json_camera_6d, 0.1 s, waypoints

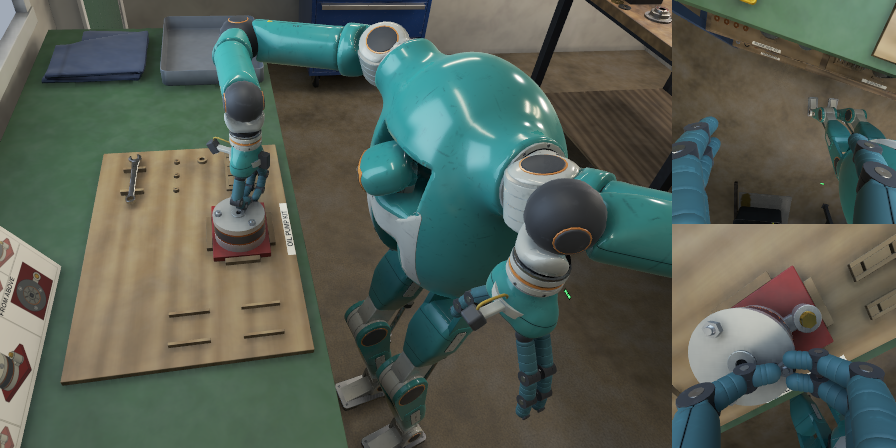R -180 -47 1087, -8 72 69, 31 -64 70, 2, tips 0 -12 129, 12 7 130, -12 9 131. L 196 162 656, -8 72 69, -43 -65 63, 126, tips 0 75 145, 12 -74 147, -12 -74 147. Base. Camera 822, 7 -72 -69
{"right": {"position": [-0.180, -0.047, 1.087], "rotation": [-0.949, -0.265, 0.173, 0.307, -0.641, 0.704], "gripper": 0.002, "thumb": [0.000, -0.012, 0.129], "index": [0.012, 0.007, 0.130], "middle": [-0.012, 0.009, 0.131]}, "left": {"position": [0.196, 0.162, 0.656], "rotation": [-0.899, 0.246, -0.363, -0.431, -0.649, 0.627], "gripper": 0.126, "thumb": [0.000, 0.075, 0.145], "index": [0.012, -0.074, 0.147], "middle": [-0.012, -0.074, 0.147]}, "base": [0.000, 0.000, 0.000]}

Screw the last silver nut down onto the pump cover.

{"right": {"position": [-0.180, -0.048, 1.086], "rotation": [-0.698, -0.535, 0.477, 0.712, -0.444, 0.543], "gripper": 0.000, "thumb": [0.000, -0.008, 0.127], "index": [0.012, 0.006, 0.129], "middle": [-0.012, 0.005, 0.129]}, "left": {"position": [0.195, 0.162, 0.657], "rotation": [-0.899, 0.254, -0.357, -0.432, -0.651, 0.625], "gripper": 0.126, "thumb": [0.000, 0.075, 0.145], "index": [0.012, -0.074, 0.147], "middle": [-0.012, -0.074, 0.147]}, "base": [0.000, 0.000, 0.000]}
